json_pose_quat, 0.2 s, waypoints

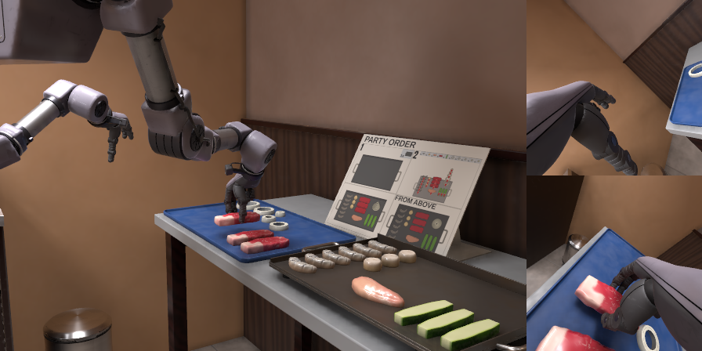R 595 -99 906, 0 0 -100, 59 81 0, 41, tips 14 20 124, 23 76 125, 5 76 125, -12 41 57, -28 39 52. L 513 237 1088, 39 28 -88, -86 -23 -45, 96, tips 15 12 123, 26 -105 124, 5 -106 125, -16 -106 122, -40 -102 103. Base. Camera -604 -781 1261, 88 44 -17, 45 -89 0
{"right": {"position": [0.595, -0.099, 0.906], "rotation": [0.001, -0.309, -0.951, 0.001], "gripper": 0.041, "thumb": [0.014, 0.020, 0.124], "index": [0.023, 0.076, 0.125], "middle": [0.005, 0.076, 0.125], "ring": [-0.012, 0.041, 0.057], "little": [-0.028, 0.039, 0.052]}, "left": {"position": [0.513, 0.237, 1.088], "rotation": [0.235, -0.780, 0.575, -0.076], "gripper": 0.096, "thumb": [0.015, 0.012, 0.123], "index": [0.026, -0.105, 0.124], "middle": [0.005, -0.106, 0.125], "ring": [-0.016, -0.106, 0.122], "little": [-0.040, -0.102, 0.103]}, "base": [0.000, 0.000, 0.000]}

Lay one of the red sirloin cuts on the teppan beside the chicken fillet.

{"right": {"position": [0.586, -0.119, 0.929], "rotation": [0.001, -0.313, -0.950, 0.001], "gripper": 0.026, "thumb": [0.016, 0.032, 0.122], "index": [0.022, 0.069, 0.124], "middle": [0.005, 0.069, 0.123], "ring": [-0.012, 0.042, 0.056], "little": [-0.027, 0.040, 0.051]}, "left": {"rotation": [0.232, -0.779, 0.577, -0.076]}}
